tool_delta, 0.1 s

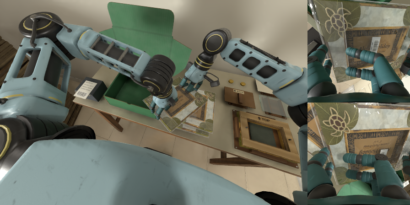R 148 392 286, -21 97 -16, -76 -26 -59, 32, tips 19 -66 129, 19 -17 103, -19 -17 103, -19 -66 129. L 59 392 217, 22 96 16, 76 -27 59, 36, tips 19 -16 115, 19 -68 127, -19 -68 127, -19 -17 103. Base. Camera 541, 0 87 50, 100 0 0

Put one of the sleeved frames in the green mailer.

R479535509499495521485t500508502i500500500m500500500r500509503 L542473491500495521485t500500500i500511504m500511504r500500500 B500500500
